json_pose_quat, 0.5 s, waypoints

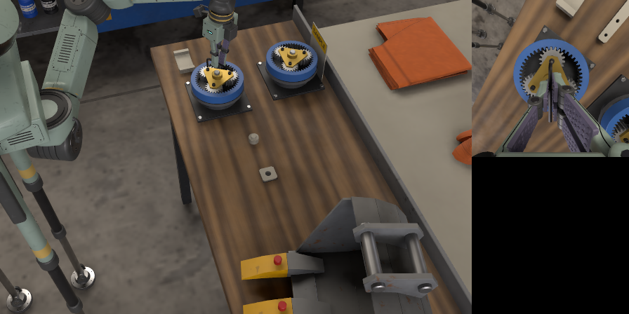R 695 113 142, -10 2 -99, 85 51 -8, 4. Base. Camera 336 -988 1181, 22 58 -79, 94 -35 0
{"arm": {"position": [0.695, 0.113, 0.142], "rotation": [0.048, -0.493, -0.869, 0.018], "gripper": 0.004}, "base": [0.000, 0.000, 0.000]}

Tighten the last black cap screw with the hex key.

{"arm": {"position": [0.695, 0.113, 0.135], "rotation": [0.048, -0.493, -0.868, 0.018], "gripper": 0.000}}
